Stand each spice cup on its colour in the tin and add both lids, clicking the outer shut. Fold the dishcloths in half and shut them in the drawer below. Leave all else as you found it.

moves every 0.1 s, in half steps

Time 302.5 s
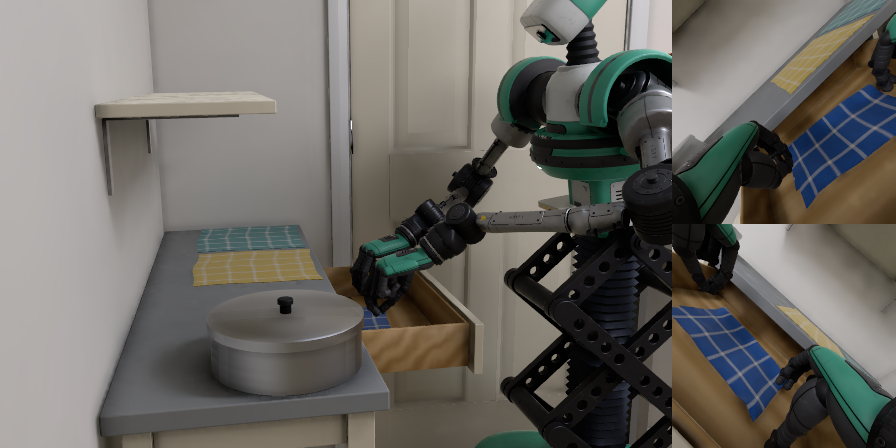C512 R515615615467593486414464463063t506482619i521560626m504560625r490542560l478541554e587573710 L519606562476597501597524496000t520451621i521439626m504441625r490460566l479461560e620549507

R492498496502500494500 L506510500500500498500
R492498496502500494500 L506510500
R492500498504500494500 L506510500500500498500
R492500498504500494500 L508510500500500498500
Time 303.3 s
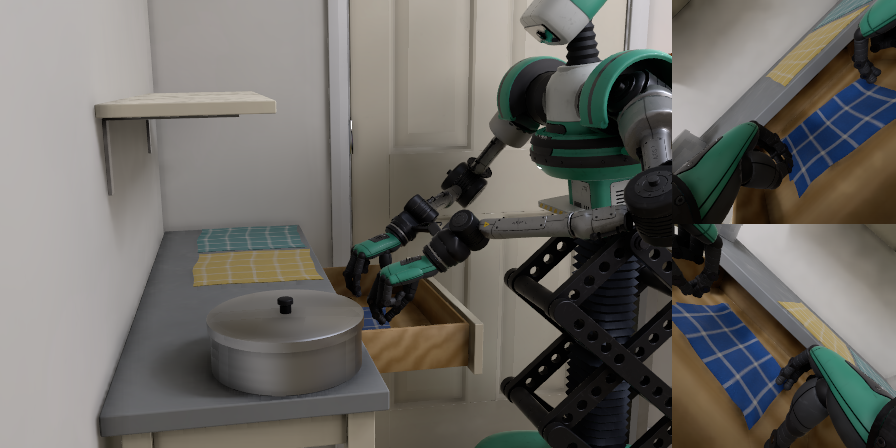C512 R512615614476597490412474461063t506482619i521560626m504560625r490542560l478541554e582572707 L522611562478598501598522496000t520451621i521439626m504441625r490460566l479461560e621550507

R492500496504500494500 L506510500
R492500496504500492500 L506510500500500498500
R494502496504500492500 L506510500500500498500
R492502498504500492500 L506508500500500498500
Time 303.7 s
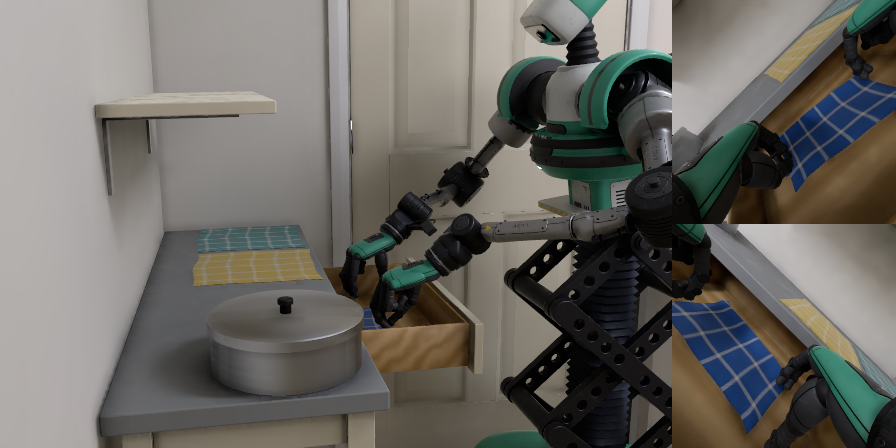C512 R510615613481598492410479461063t506482619i521560626m504560625r490542560l478541554e579571704 L523613562480598501598520496000t520451621i521439626m504441625r490460566l479461560e621551507

R494502498504500492500 L506508500500500498500
R494500496502500492500 L506510500500500498500
R494500496502500492500 L506510500500500498500
R492502498504500494500 L506508500500500498500
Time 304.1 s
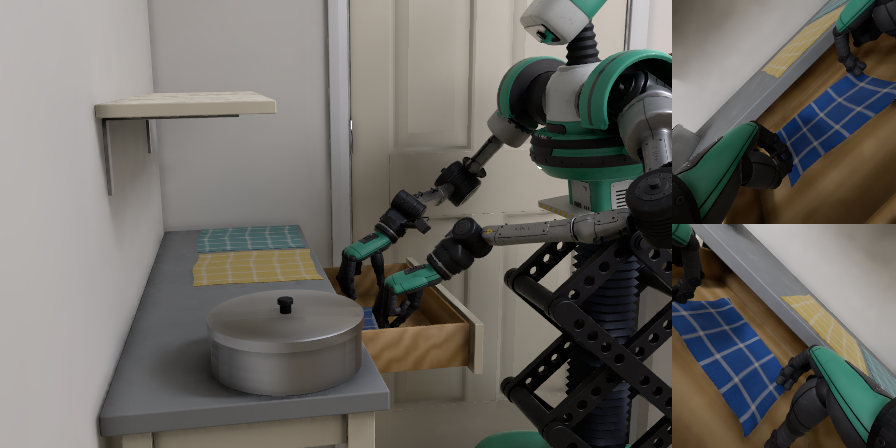C512 R509616613487599494409486460063t506482619i521560626m504560625r490542560l478541554e577571702 L524615562481598501598519496000t520451621i521439626m504441625r490460566l479461560e622551507

R494504498504500494500 L506508500
R496504498 L506510500500500498500
R496504498502500496500 L506510500
R496504496502500496500 L506510502
